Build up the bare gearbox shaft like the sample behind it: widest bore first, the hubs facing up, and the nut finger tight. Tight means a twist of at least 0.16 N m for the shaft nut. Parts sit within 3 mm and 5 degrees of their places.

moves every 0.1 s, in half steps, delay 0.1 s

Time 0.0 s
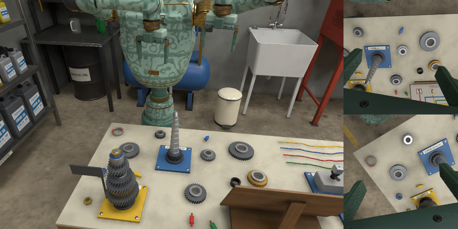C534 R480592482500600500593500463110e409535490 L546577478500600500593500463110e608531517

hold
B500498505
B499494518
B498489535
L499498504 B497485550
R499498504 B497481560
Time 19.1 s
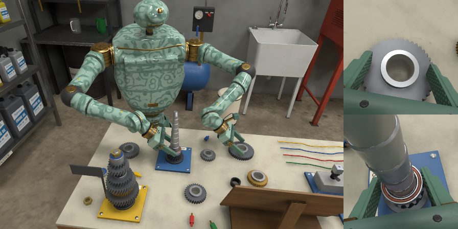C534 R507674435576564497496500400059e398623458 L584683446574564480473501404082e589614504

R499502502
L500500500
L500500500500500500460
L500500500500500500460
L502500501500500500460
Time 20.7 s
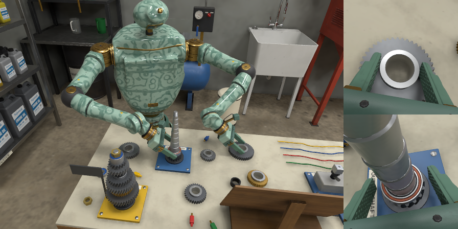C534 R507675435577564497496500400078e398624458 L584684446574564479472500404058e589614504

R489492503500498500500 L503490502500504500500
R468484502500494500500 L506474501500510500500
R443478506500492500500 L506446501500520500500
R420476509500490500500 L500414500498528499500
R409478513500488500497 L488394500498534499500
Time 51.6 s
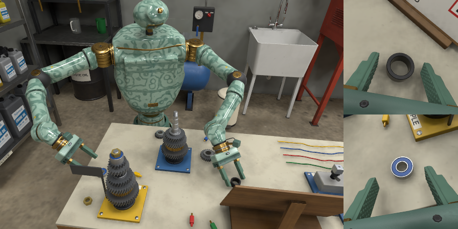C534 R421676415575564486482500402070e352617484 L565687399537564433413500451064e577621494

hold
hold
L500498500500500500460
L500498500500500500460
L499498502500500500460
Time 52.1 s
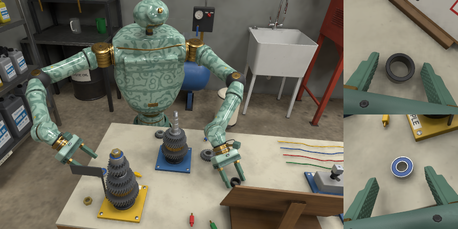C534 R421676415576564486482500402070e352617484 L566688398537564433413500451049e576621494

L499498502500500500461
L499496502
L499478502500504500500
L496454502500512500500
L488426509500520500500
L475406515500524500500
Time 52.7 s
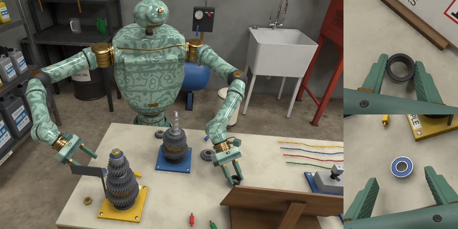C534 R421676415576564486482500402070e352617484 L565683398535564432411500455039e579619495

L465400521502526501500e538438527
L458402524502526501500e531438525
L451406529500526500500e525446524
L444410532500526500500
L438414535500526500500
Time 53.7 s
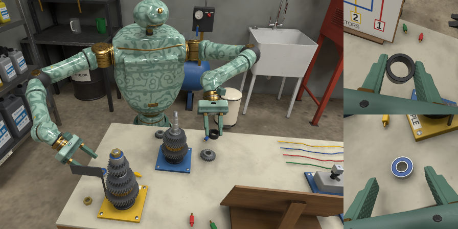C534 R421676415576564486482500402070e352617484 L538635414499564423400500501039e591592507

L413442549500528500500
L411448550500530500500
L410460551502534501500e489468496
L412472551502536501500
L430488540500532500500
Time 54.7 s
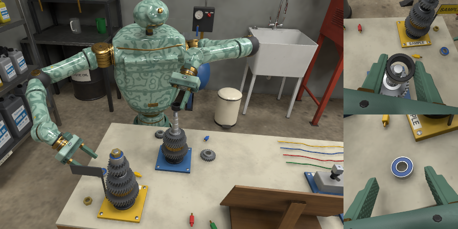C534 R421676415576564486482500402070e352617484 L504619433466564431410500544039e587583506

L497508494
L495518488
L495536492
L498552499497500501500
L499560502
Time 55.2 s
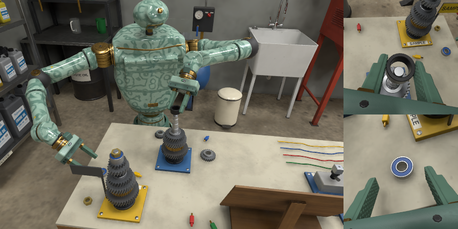C534 R421676415576564486482500402070e352617484 L503624431466565432410500544039e586585504

L501560503
L502552501
L501542503
L501534503
L499530502
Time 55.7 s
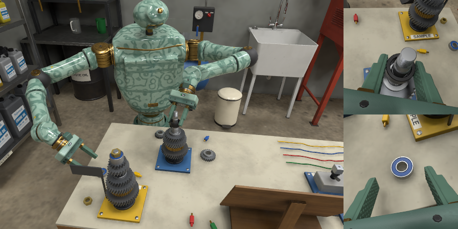C534 R421676415576564486482500402070e352617484 L503639431466564431410500544039e587595502

L500526500
L500526500
L500518500
L500512500
hold
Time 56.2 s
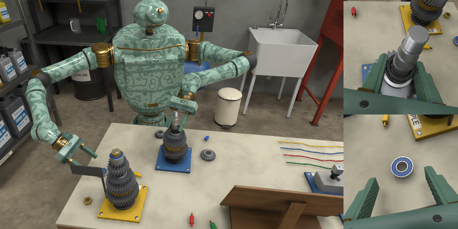C534 R421676415576564486482500402070e352617484 L503646431466564431410500544039e587600501

hold
L500506500503500499519
hold
hold
hold
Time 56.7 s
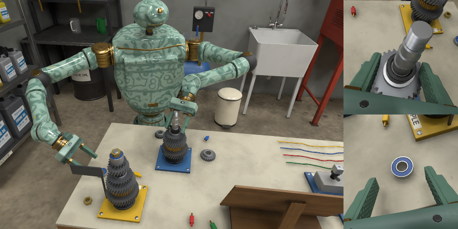C534 R421676415576564486482500402070e352617484 L503647431466564431410500544058e587601501

L501496505500500500509
L515492523500494500500
L529488545500488500500
L547500562500482500500
L562518571500478500500
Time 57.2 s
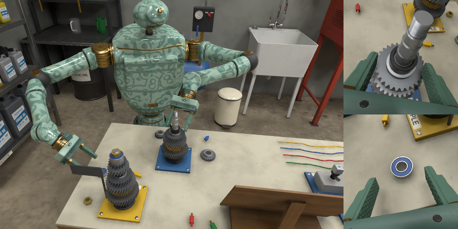C534 R421676414576564486482500402070e352617484 L506646436469564430408500540067e590600504

L570538567500478500500
L572552559500478500500
L573562545500478500500
L573568529500478500500
L573574510502478501500
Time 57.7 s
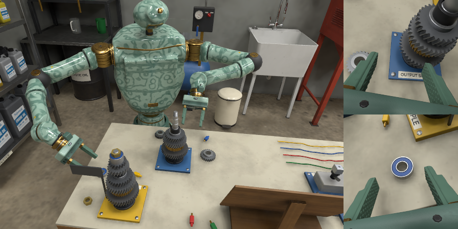C534 R421676415576564486482500402070e352617484 L525657452484563424402500521067e601608520

L570574492502478501500
L554560476501482498500
L534540469499486497500e494512487
L518518478e495502488
L506504494500498500500
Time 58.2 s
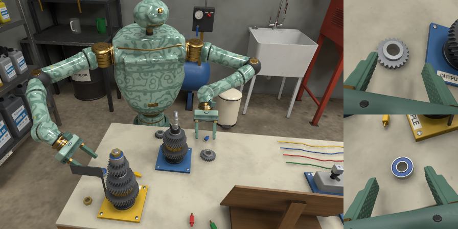C534 R421676415575564486482500402070e352617484 L541674449497564423400500504067e603616526

hold
L499498502
L500502496
L505516473
L510530452
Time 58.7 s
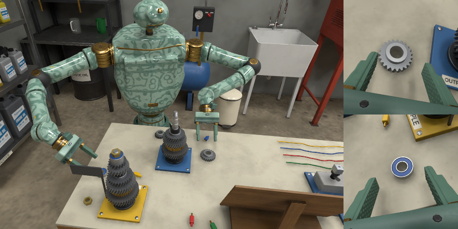C534 R421676415576564486482500402070e352617484 L542675447498564423400500503067e602616525

L507536453
L501536466
L500526479
L501514491
L501504498
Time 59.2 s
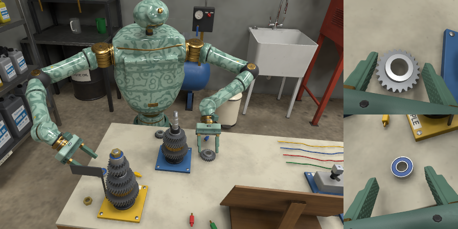C534 R421676415575564486482500402070e352617484 L543684437498564423400500503067e599620519

L500500500
hold
L500500500500500500460
L501500503500500500460
L501500503500500500460
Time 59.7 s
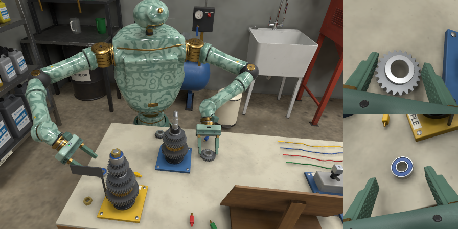C534 R421676415576564486482500402070e352617484 L543684436498564423400500503049e598620519

L499498502500500500460
L500496500500500500490
L499480502500502500490
L499456502500502500490
L496424500500506500500
L493402500500508500500
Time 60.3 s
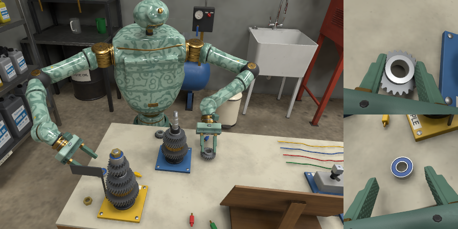C534 R422676415576564486482500402070e352617484 L543680437497564424400500504043e599618519

L491394499498508499500e512440512
L488394500498510499500e505438508
L482394499500510500500
L478394498499510502500
L473396498497512501500
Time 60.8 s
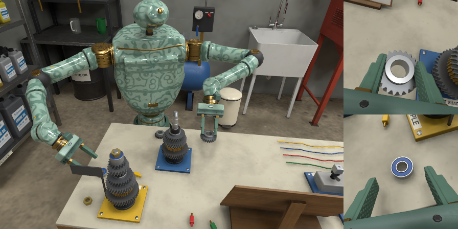C534 R421676415576564486482500402070e352618484 L540653437491565424401500512043e602603522

L467398497498512499500
L458400496498514499500
L450404494500516500500
L439412494500516500500
L428424492498518499500
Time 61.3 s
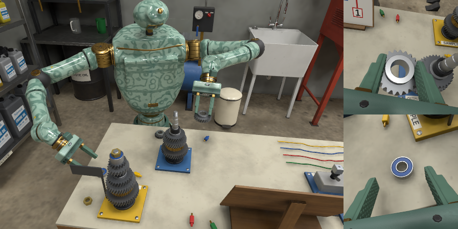C534 R421676415576564486482500402070e352618484 L530627436481565426403500524043e599589520

L415444492497522501500e462460462
L407466492497522501500
L421488496498518499500
L444504497500514500500
L470506499499508502500
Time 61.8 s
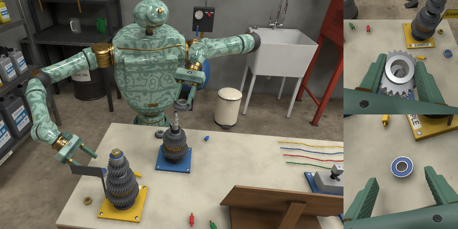C534 R421676415576564486482500402070e352617484 L508615434469565430409501542043e588580509

hold
hold
hold
L499506495
L495516488
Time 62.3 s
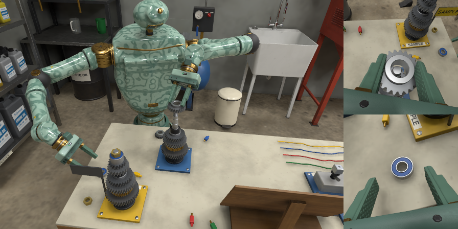C534 R421676415576564486482500402070e352617485 L504616433466564431411500545043e587581507

L495536492
L498552499
L501554503
L502546504
L500538504
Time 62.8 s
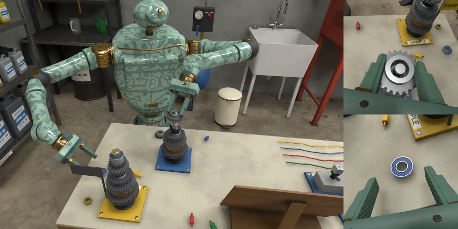C534 R421676415575564486482500402070e352617485 L503627431466564431411500545043e586587504

L500530504
L501526503
L501524503
L501518503
L501512503
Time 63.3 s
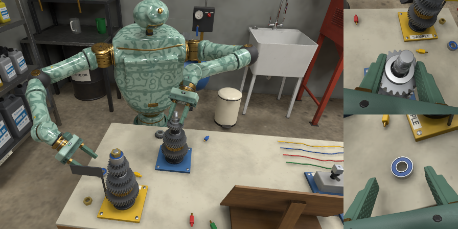C534 R421676415576564486482500402070e352617485 L503636431466564431410500545043e587593503

hold
hold
L499500502500500500518
hold
hold
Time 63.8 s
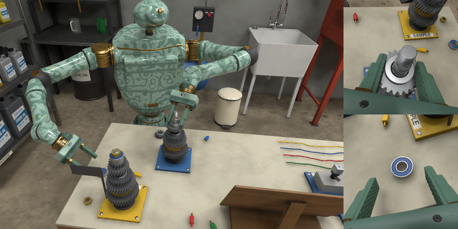C534 R421676415576564486482500402070e352617485 L503638432466564431411500545045e587594502

hold
L501498505501500498503
L509488524505500499500
L517480547509500496500
L516484575514500492500
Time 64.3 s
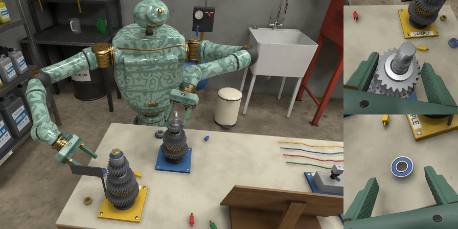C534 R421676415576564486482500402070e352618484 L504637434466565432411500545064e588593504

L509500596520502489500
L493526595523502488500e498468508
L477552586523500488500e476476481
L465568575522500490500
L460576565520502489500
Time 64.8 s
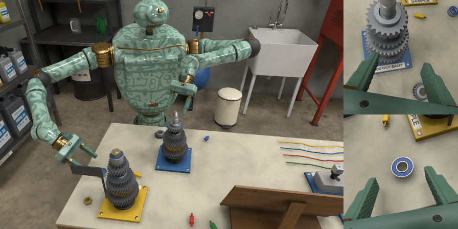C534 R421676415576564486482500402070e352617484 L504641456472579445411500545064e588585507

L459582555519502491500
L457584549519500491500
L458584547519500491500
L462582545518502490500
L471568538517502491500
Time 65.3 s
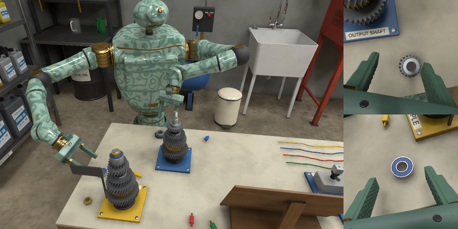C534 R421676415575564486482500402070e352617484 L492664471479590461411500546064e573590492

L480550530513500494500
L492528518506500497500
hold
hold
hold
